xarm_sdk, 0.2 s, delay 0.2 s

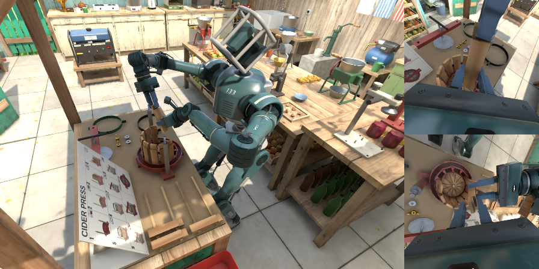R 446 -70 327, -14 43 -89, -46 77 45, 27. L 426 -30 256, 42 -69 -59, -87 -50 -4, 29. Base. Camera 621 760 846, -36 -68 -64, -90 43 5
right.set_servo_cartesian([445.9, -69.6, 327.3, 153.3, 5.3, -151.6])
right.set_gripper_position(207)
left.set_servo_cartesian([426.0, -29.9, 256.0, -176.5, -53.7, -62.9])
left.set_gripper_position(223)
base.move(0.0, 0.0, 0.0)

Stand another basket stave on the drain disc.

right.set_servo_cartesian([446.1, -69.0, 326.1, 153.2, 5.4, -151.6])
right.set_gripper_position(0)
left.set_servo_cartesian([425.9, -29.7, 256.3, -176.5, -53.7, -63.0])
left.set_gripper_position(153)
base.move(-0.1, 0.0, 0.0)
